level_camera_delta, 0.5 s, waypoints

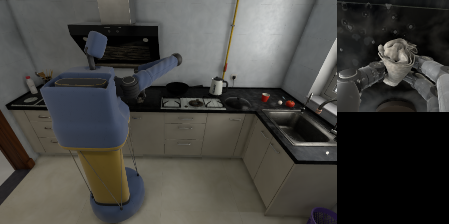R -310 897 1721, 0 99 16, -100 0 1, 15, tips 0 -12 176, 15 28 175, -15 23 177. Base. Camera 1754, 1 53 85, 100 -1 0

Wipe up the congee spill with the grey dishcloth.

R484501475500499499485t500508497i500500501m500494498 B500500500
